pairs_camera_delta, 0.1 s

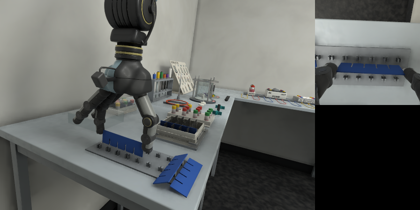R -82 71 426, -10 97 24, -89 -20 42, 120, tips 0 -67 180, 30 126 155, 0 76 179, -30 126 155. Camera 235, 9 -97 -23

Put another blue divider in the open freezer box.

position x=+24 y=-36 z=+11 rotation rx=+0.2 ry=-0.1 rz=+0.3 grip=-15 thumb thumb_x=+0 thumb_y=+12 thumb_z=+1 index index_x=+0 index_y=+0 index_z=+0 middle middle_x=+0 middle_y=-16 middle_z=+2 ring ring_x=+0 ring_y=+0 ring_z=+0
